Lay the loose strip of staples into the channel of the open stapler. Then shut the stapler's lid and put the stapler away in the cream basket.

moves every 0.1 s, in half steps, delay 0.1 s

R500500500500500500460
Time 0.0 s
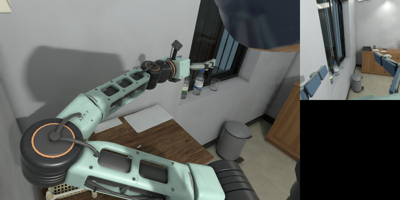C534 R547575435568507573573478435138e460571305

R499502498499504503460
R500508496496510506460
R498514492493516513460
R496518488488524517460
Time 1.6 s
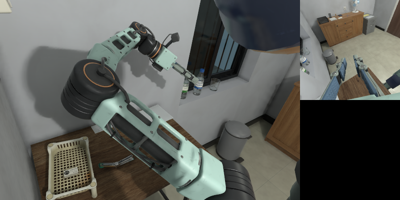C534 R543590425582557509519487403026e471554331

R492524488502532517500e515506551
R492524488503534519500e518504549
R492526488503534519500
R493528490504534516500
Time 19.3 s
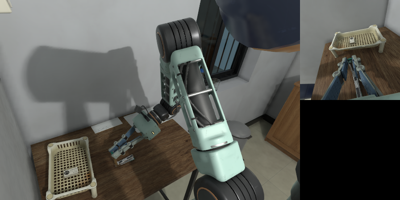C534 R475650377427549453446500584016e515537367

R522506512481500530500
R520508512480500528500
R523512515482500527500
R529516517486500521500
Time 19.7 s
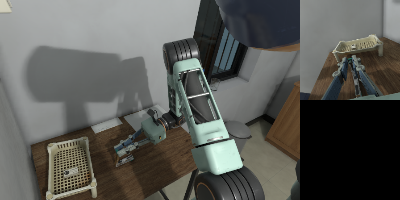C534 R480650380418523447446500584016e521553382

R532518520495500507500e543534528
R530522519507500487500e530490501
R525524514516500474500
R519522511520500468500
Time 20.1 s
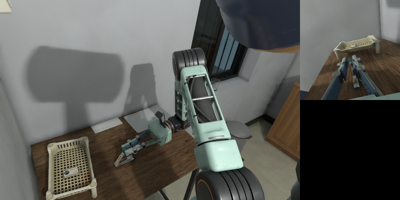C534 R487654385417520447446500584017e530561389

R515520508521500467500
R513522507521498467500
R511522508518498469500
R510522506516500474500
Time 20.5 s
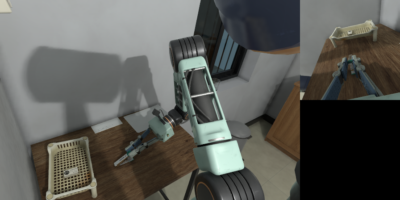C534 R490658386426547452446500584017e525550382

R507522505512500483500
R505520502506500490500
R504518503
R503516501
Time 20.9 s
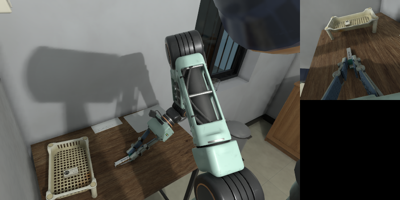C534 R491663387431558456446500584016e522546378

R501512502
hold
R500504500
hold
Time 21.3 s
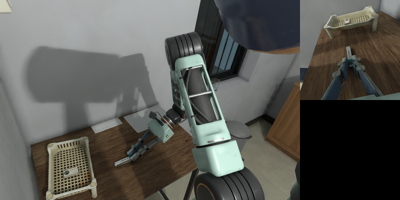C534 R492664387431557456446500584016e522548379

hold
R499498498504500494500
R497492499507500487500
R496484497510500484500
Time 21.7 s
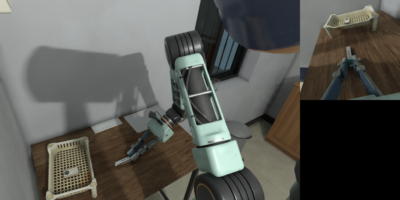C534 R492664387433560457446500584016e521547378

R495476498510500484500
R496464497
R499458498
R500464500
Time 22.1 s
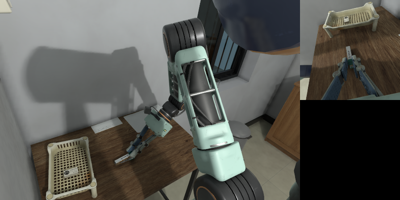C534 R491657387439569461446500584016e519537368

R498474501
R498486501
hold
hold
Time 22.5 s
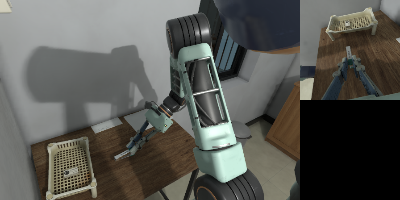C534 R491653387439568460446501584016e520534365

R495494498
R489486496
R477474494
R463464489e488478468
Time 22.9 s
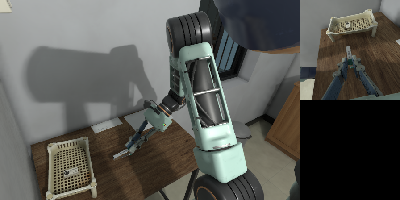C534 R489651386438568460446501584016e520533364

R444460483
R430462482
R419470478
R414482476
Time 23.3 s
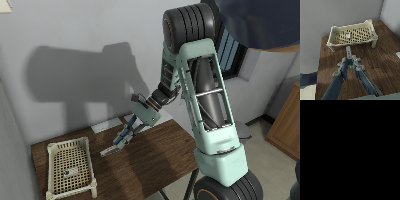C534 R476642383439568460446501584016e517527356

R411494475
R412500477
R416504475
R424510478
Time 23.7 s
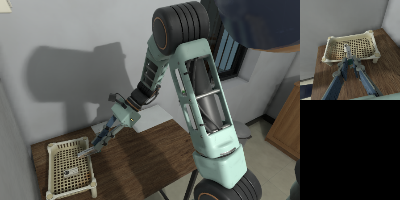C534 R457641377439568460446501584016e512526350

R438520484
R453530488
R471536492e471522508
R485536496
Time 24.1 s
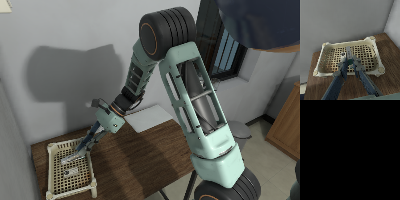C534 R444646374439568460446501584016e506529350

R492530497
R497524499
R500518500
R500514500500500500513
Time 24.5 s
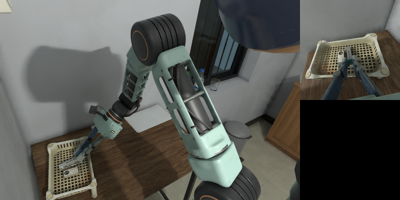C534 R442653373438568460446501584016e502533353

R500510500
hold
hold
hold
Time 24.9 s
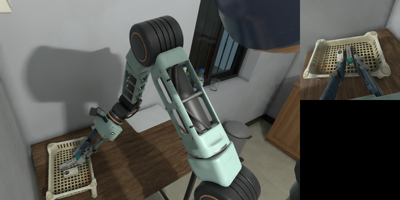C534 R442654373438568460446501584029e501534354

hold
R503492501
R504482503
R507470505
R511460508500500500540
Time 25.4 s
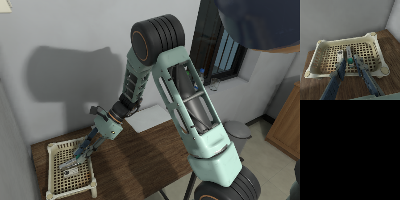C534 R443652374438568460446501584029e502533353

R516450510500500500540
R519444511500500500540
R523438515500500500540
R528434520500498500528
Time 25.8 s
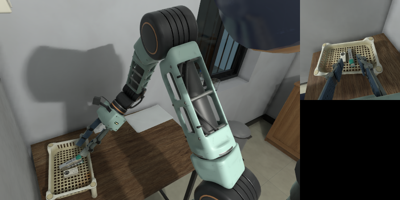C534 R445643375438568460446500584045e508528349

R527442518
R522454513
R513468509
R508480507
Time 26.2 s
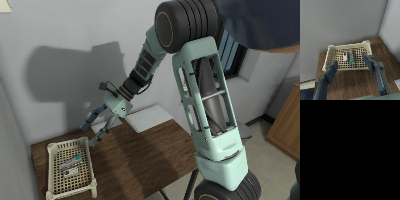C534 R452629379439568460446500584080e514523345

R504492503
hold
hold
hold
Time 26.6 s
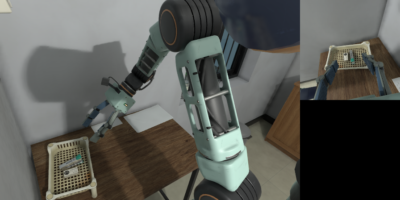C534 R453626380439568460446500584080e515522344

hold
hold
hold
hold
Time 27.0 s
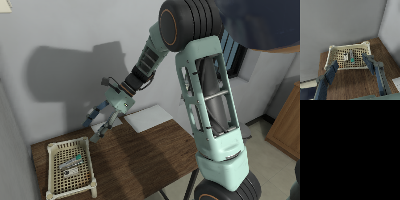C534 R453627380439568460446500584080e515522344

hold
hold
hold
hold
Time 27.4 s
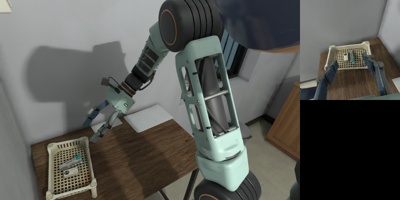C534 R453627380439568460446500584080e515522344

done
